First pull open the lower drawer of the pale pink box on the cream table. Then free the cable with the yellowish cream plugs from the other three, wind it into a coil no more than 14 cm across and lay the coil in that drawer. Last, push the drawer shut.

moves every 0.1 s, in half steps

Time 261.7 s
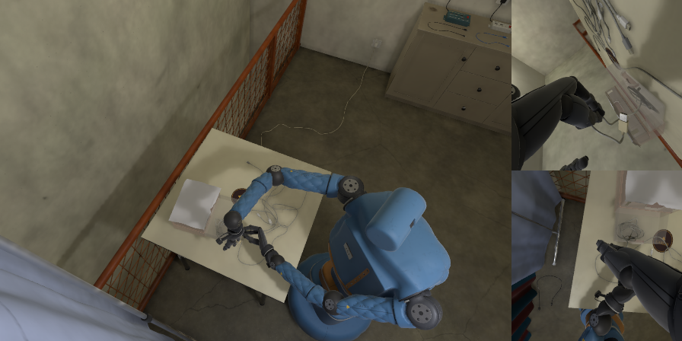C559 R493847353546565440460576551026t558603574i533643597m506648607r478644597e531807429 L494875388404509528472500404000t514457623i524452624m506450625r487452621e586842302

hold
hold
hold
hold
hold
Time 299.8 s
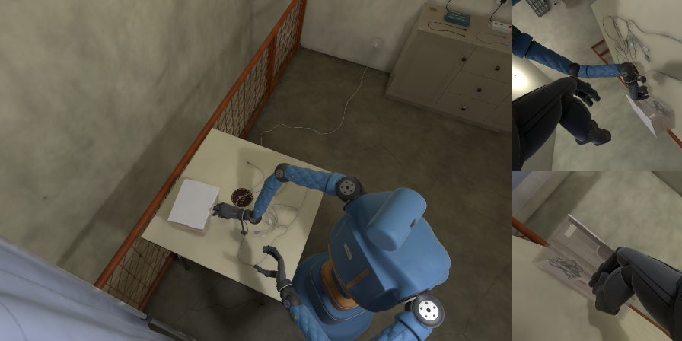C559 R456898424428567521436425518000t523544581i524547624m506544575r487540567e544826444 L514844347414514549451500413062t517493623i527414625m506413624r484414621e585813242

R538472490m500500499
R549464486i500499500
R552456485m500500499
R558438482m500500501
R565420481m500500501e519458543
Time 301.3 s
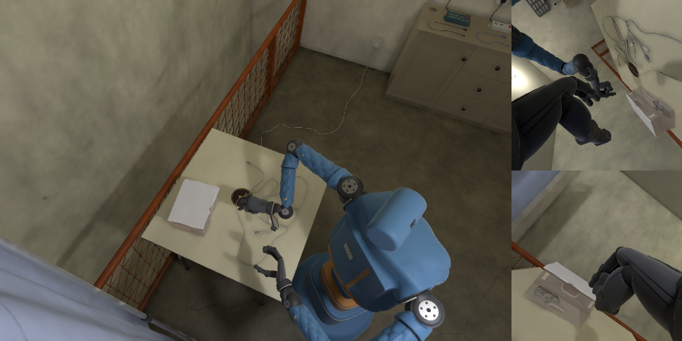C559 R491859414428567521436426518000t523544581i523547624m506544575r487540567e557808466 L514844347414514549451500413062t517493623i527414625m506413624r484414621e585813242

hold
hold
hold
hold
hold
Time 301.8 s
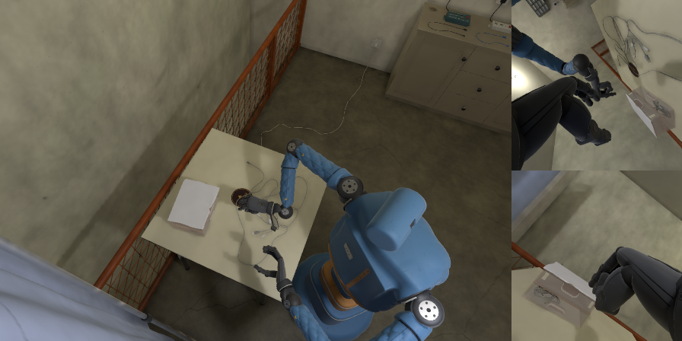C559 R491859414428567521436425518000t523544581i523547624m506544575r487540567e557808466 L514844347414514549451500413062t517493623i527414625m506413624r484414621e585813242

done
